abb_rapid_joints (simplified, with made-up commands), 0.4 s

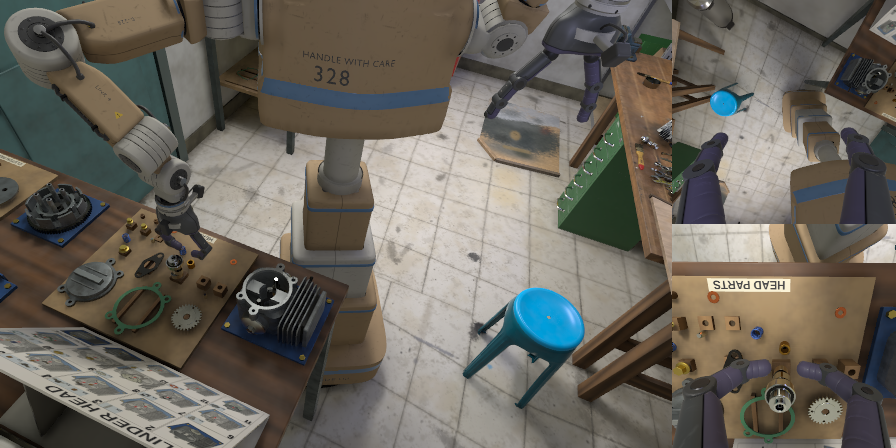R joints 89 60 -123 119 -60 -16 84, 272 -370 53, 0 0 -100, 48 88 0, 26, tips 0 -21 131, 0 21 131. L joints 164 11 -140 93 -63 69 -115, 344 219 486, 0 0 -100, 0 -100 0, 126, tips 0 75 146, 0 -74 147. Torso joints 636. Base. Camera 841 -165 790, -66 14 -74, 9 99 10
T_ROB_R: MoveAbsJ [89.1,59.6,-122.9,118.8,-59.9,-16.0,83.7], v10, fine, tool0;
T_ROB_R: g_MoveTo 25.7;
T_ROB_R: Set_thumb [0.0,-21.3,130.5];
T_ROB_R: Set_index [0.0,21.0,130.9];
T_ROB_L: MoveAbsJ [163.9,10.6,-140.2,93.3,-63.5,69.4,-114.7], v10, fine, tool0;
T_ROB_L: g_MoveTo 126.1;
T_ROB_L: Set_thumb [0.0,74.5,146.0];
T_ROB_L: Set_index [0.0,-74.1,146.5];
Set_torso [635.8];
Set_base [0.0,0.0,0.0];

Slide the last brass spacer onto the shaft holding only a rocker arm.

T_ROB_R: MoveAbsJ [87.4,58.7,-124.6,117.0,-56.5,-17.4,80.1], v40, fine, tool0;
T_ROB_R: g_MoveTo 25.2;
T_ROB_R: Set_thumb [0.0,-21.3,130.4];
T_ROB_R: Set_index [0.0,21.1,130.9];
T_ROB_L: MoveAbsJ [164.0,10.4,-140.3,93.2,-63.5,69.6,-114.8], v10, fine, tool0;
Set_torso [634.7];
